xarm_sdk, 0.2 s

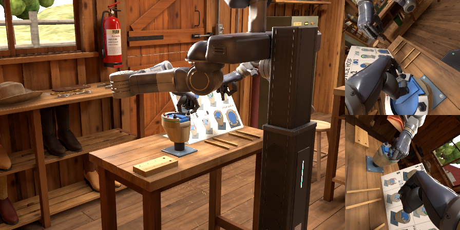R 369 -245 1018, 25 0 -97, 63 76 16, 0, tips 21 44 80, 17 48 125, 7 44 74, -10 40 66, -22 39 60. L 410 -45 964, 0 1 -100, 25 97 1, 12, tips 18 -28 106, 17 -66 108, 7 -44 73, -10 -40 64, -22 -40 57. Base. Camera -748 1137 1394, 71 -66 -25, -69 -73 -1
right.set_servo_cartesian([369.3, -244.5, 1017.9, 170.4, 11.1, 138.2])
right.set_gripper_position(0)
right.move_thumb(21.2, 44.1, 80.2)
right.move_index(17.4, 47.9, 124.6)
right.move_middle(6.6, 44.0, 73.9)
right.move_ring(-10.3, 40.0, 66.4)
right.move_little(-22.4, 38.8, 59.5)
left.set_servo_cartesian([409.9, -44.9, 964.3, 179.6, -0.1, 165.6])
left.set_gripper_position(105)
left.move_thumb(17.9, -27.9, 106.4)
left.move_index(17.4, -65.9, 107.6)
left.move_middle(6.7, -43.6, 73.5)
left.move_ring(-10.0, -40.2, 63.6)
left.move_little(-22.0, -39.6, 56.9)
base.move(0.0, 0.0, 0.0)

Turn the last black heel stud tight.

right.set_servo_cartesian([369.4, -244.6, 1017.9, 170.4, 11.1, 138.2])
right.move_thumb(21.1, 44.2, 80.2)
right.move_index(17.4, 47.8, 124.9)
right.move_ring(-10.4, 40.0, 66.3)
right.move_little(-22.2, 38.8, 59.3)
left.set_servo_cartesian([409.4, -44.6, 965.1, 180.1, 0.1, 186.5])
left.move_thumb(17.8, -28.3, 106.9)
left.move_index(17.2, -65.9, 107.6)
left.move_middle(6.6, -43.8, 73.9)
left.move_ring(-10.0, -40.2, 65.6)
left.move_little(-21.5, -39.7, 58.1)
base.move(0.1, 0.1, 0.0)
